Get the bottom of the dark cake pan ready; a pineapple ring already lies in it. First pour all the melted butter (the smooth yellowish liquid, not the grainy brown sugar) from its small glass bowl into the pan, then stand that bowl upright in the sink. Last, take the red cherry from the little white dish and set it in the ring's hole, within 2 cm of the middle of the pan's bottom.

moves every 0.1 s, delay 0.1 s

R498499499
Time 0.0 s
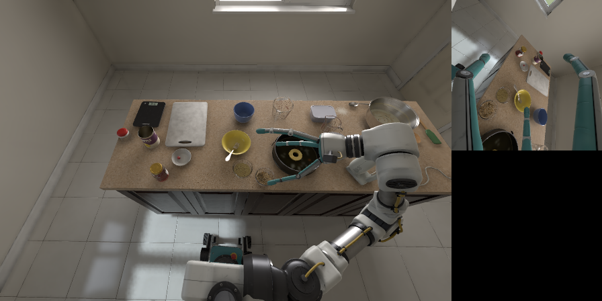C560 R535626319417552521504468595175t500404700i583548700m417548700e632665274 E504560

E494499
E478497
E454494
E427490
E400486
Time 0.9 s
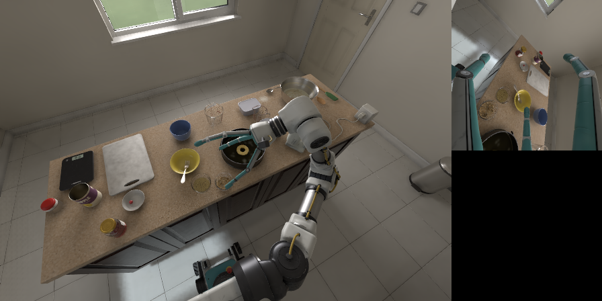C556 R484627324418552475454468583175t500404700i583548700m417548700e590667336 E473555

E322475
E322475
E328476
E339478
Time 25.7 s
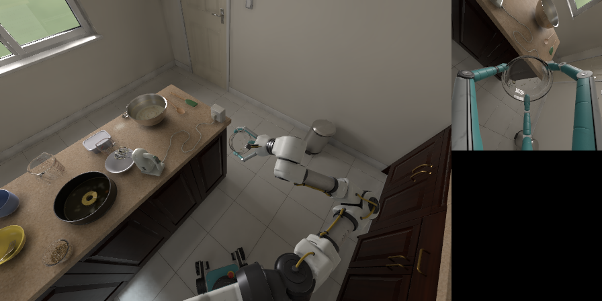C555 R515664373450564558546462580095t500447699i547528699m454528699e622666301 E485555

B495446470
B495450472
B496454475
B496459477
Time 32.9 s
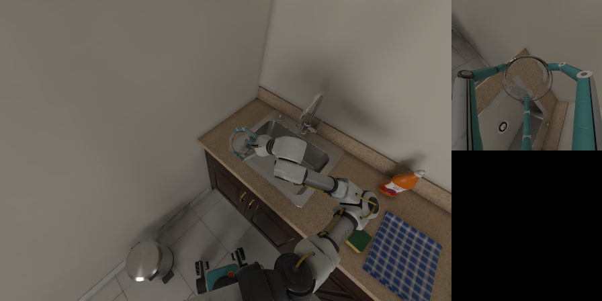C555 R515664373451564559546462580095t500447699i547528699m454527699e622666301 E485555

hold
hold
hold
R500499498
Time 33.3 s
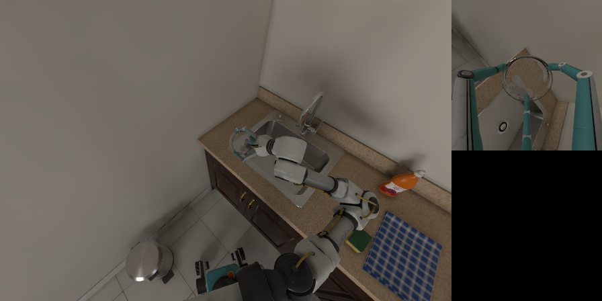C555 R516664373451564558546462580095t500447699i547528699m454527699e622666301 E485555

R508503499497502499500
R519508500494505498500
R534515502489509496500
R545520504486512494500
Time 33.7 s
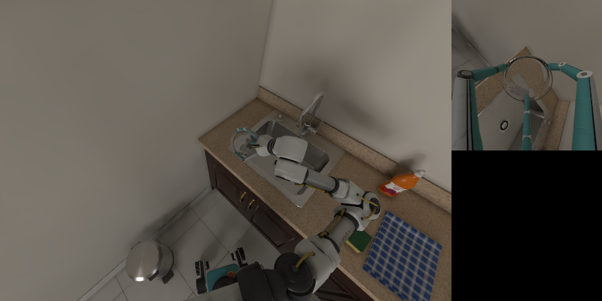C555 R518665373452566558547463581095t500447699i547528699m454527699e623665300 E485555

R554525505483513493500
R558527505481514493500
R561529505480515493500
R561529505480516492500
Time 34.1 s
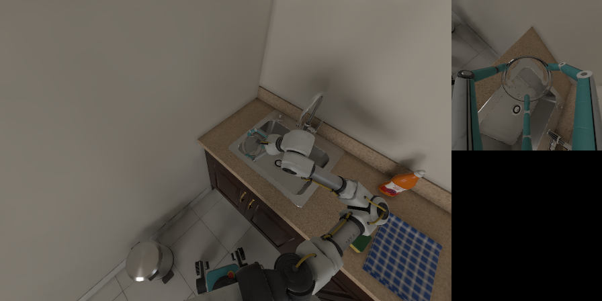C555 R534673375464578551555474579095t500447699i547528699m454527699e627663295 E485555

R562529506480516492500
R561529506481516492500
R562529506481515492500t501519499i474483496m526487496
R562530506481515492500
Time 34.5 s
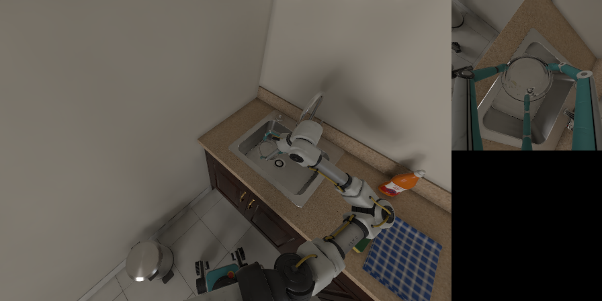C555 R554684376478590538566486573095t500447699i547528699m454527699e629662293 E485555

R560534507481515492500
R557539507482515493500
R552547506484514493500
R547553504485512494500
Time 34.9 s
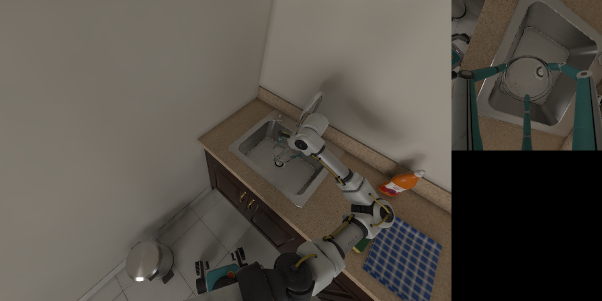C555 R572694377488597523575494565095t500447699i547527699m454528699e628663293 E485555

R541558504487510494500
R537562504489509495500
R530566503491507495500e499510500
R523569502493506496500
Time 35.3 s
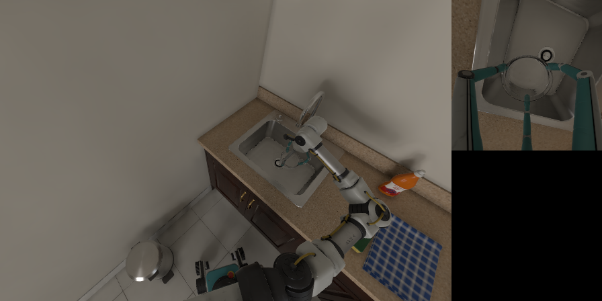C555 R589713378497600506584499555095t500447699i548527699m454528699e628666293 E485555

R514570500
R507572499
R503570498
R501566498
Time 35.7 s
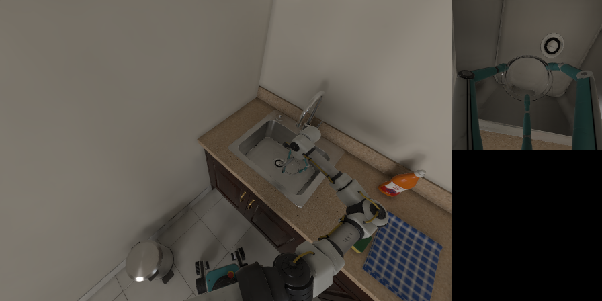C555 R595733379500600500586500551095t500447699i548527699m454528699e627670292 E485555

R500556498
R499543498
R499526499t501519499i473485496
R499512499
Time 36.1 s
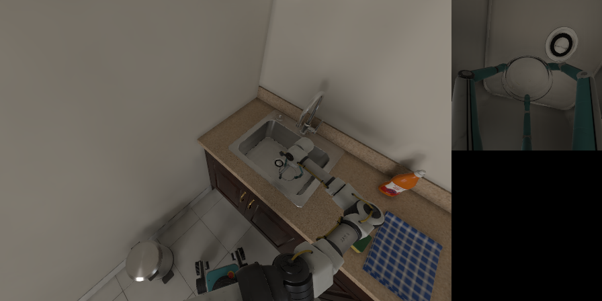C555 R595755378500600500586500550095t500447699i548527699m454528699e627675292 E485555

hold
hold
hold
hold
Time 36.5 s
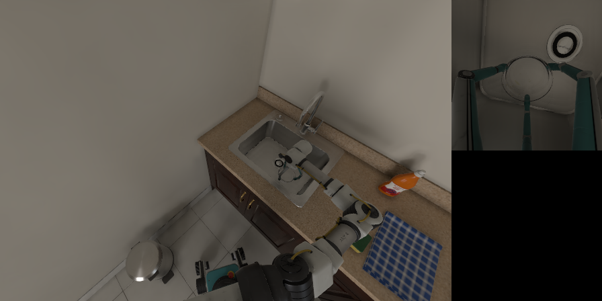C555 R595759379500600500586500550095t500447699i547528699m454528699e627676292 E485555

R499499499
R499501499
R499504499
R499505499
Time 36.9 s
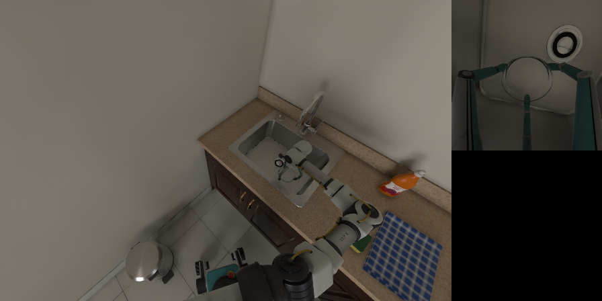C555 R595759379500600500586500550095t500447699i547528699m454528699e627676292 E485555

R499506499
R499506498
R499506498
R500506498
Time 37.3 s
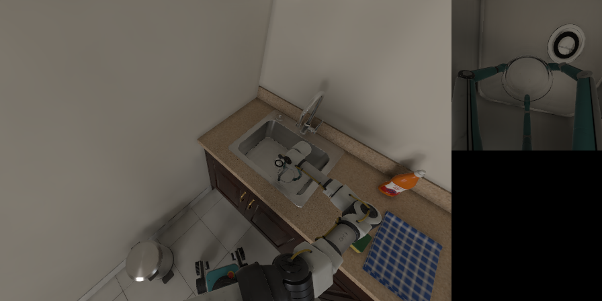C555 R595761379500600500586500550095t500447699i547528699m454528699e626677292 E485555

R500506499
R500506499
R499506499
R499498499
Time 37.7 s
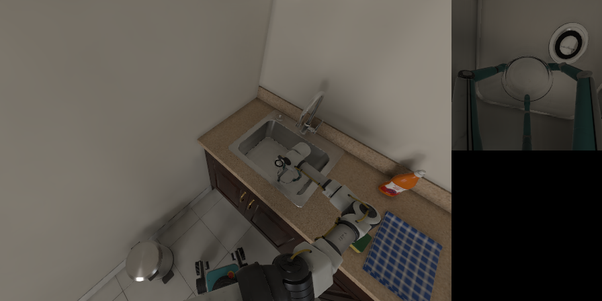C555 R595763379500600500586500550095t500447699i547528699m454528699e626677292 E485555

hold
hold
hold
hold
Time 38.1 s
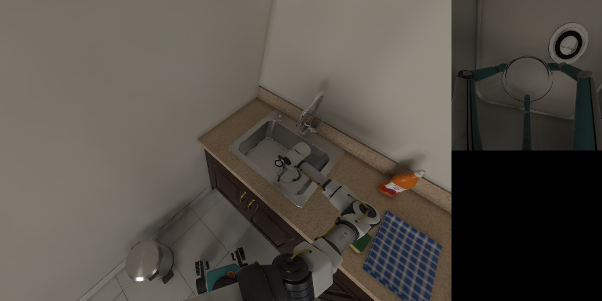C555 R595763379500600500586500550095t500447699i547528699m454528699e626677292 E485555

hold
Rt501516499i477487497m521488497
Rt500507500i490495500m509495500
Rt500499500i501500500m500501500
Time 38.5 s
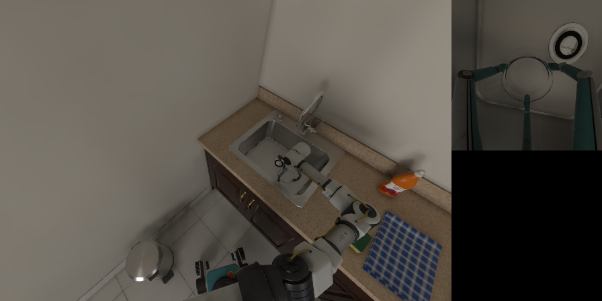C555 R595763379500600500586500550095t500447699i547528699m454528699e626677292 E485555

Rt500499500i501500500m499501500
Rt500498500i501500500m499501500
Rt500498500i501501500m499501500
Rt500496500i503502500m496502500
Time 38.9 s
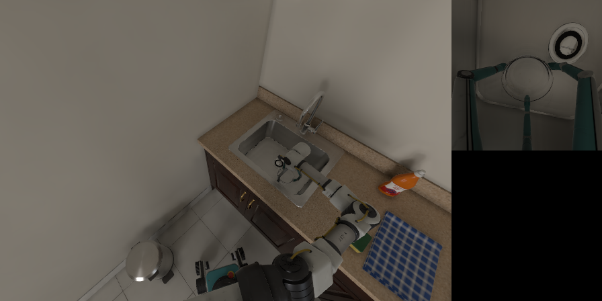C555 R595763379500600500586500550100t500445699i550529699m452529699e626677292 E485555

Rt500491500i508504500m492504500
Rt500490500i508504500m491504500
hold
Rm497501500
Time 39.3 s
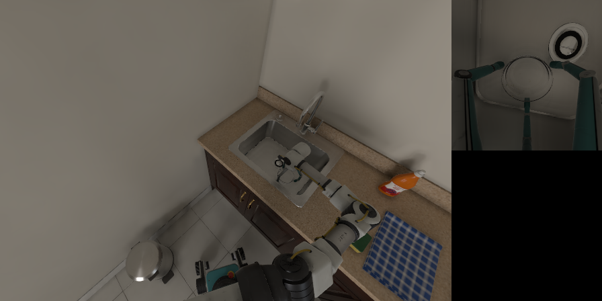C555 R595763379500600500586500550117t500435700i557533699m445533699e626677292 E485555

hold
hold
hold
hold
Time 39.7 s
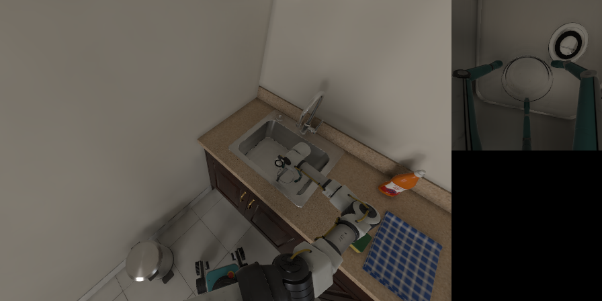C555 R595763379500600500586500550122t500433700i558534699m442534699e626677292 E485555

hold
hold
hold
hold
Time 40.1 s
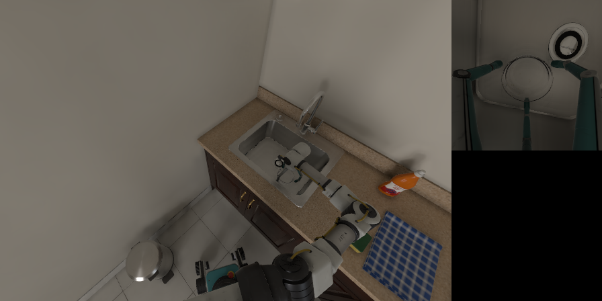C555 R595763379500600500586500550122t500433700i558534699m442534699e626677292 E485555

R499491498
R499481498
R499467499
R499455499
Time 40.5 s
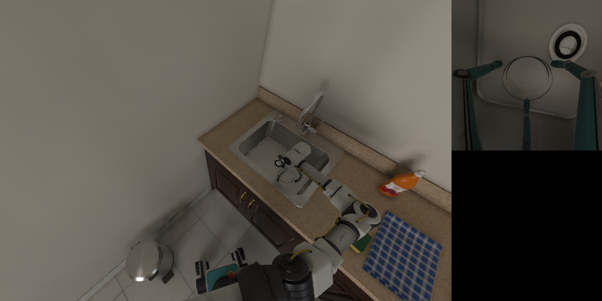C555 R595762379500600500586500550122t500433700i558534699m442534699e626677292 E485555

R499444499
R500434499
R499428498
R499425499
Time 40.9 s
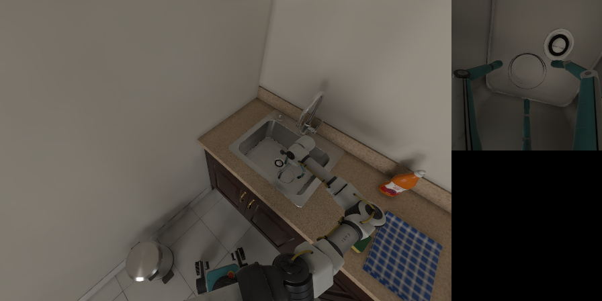C555 R595747379500600501586500550122t500433700i558534699m442534699e628673291 E485555

R493425498501499501500
R486426496504497502500
R475430494508493503500
R466434492512490504500
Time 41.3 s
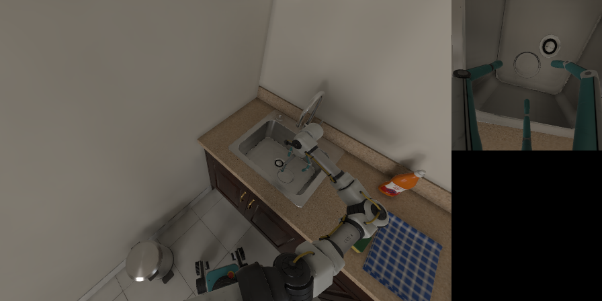C555 R594724379499600502586500551122t500433700i558534699m442534699e627669293 E485555

R458438492515488505500
R454441491516487506500
R451444491517487507500
R448448490517486507500e506488491
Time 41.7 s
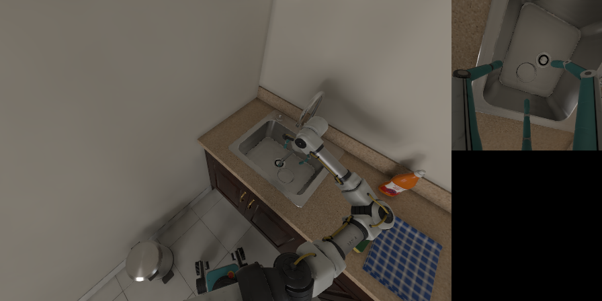C555 R582704378494598516580495560122t500433700i558534699m442534699e629665291 E485555

R443454490518486507500
R439459490518485507500
R437463490518485507500
R435466490518485508500
